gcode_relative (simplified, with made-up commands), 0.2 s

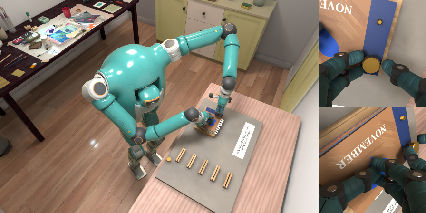R 385 238 70, 6 65 -76, 7 75 65, 0, tips 0 2 143, 12 6 147, -12 5 147. L 379 334 84, 0 1 -100, -48 87 1, 23, tips 0 21 146, 12 -20 147, -12 -20 147. Base. Camera 774 -450 1100, -49 40 -77, 63 78 0

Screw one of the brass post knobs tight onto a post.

T2 G91 G1 X0.2 Y0.4 Z-0.2 A0.0 B0.0 C-1.8 S2.4
T2 M100 (thumb) 0.0 -0.9 0.0
T2 M100 (index) 0.0 1.0 0.0
T2 M100 (middle) 0.0 1.9 0.0
